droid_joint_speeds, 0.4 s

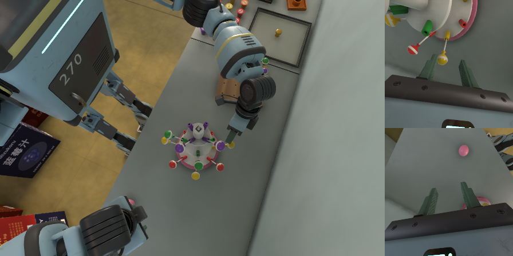R joints 109 67 -99 115 90 -85 -8, 410 -344 1008, -1 0 -100, -82 57 0, 50. L joints 89 9 -81 54 92 -73 32, 579 5 929, -4 -37 -93, 16 92 -37, 47. Torso joints 491. Base. Camera 532 -232 1609, -13 29 -95, 93 37 -1

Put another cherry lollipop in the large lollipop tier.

[0.01, 0.00, 0.00, 0.00, 0.00, 0.00, 0.00, 0.54, 0.13, 0.58, -0.13, 0.66, -0.03, -0.17, 0.13, 0.60, -0.002, 0.000, 0.000, 0.000]
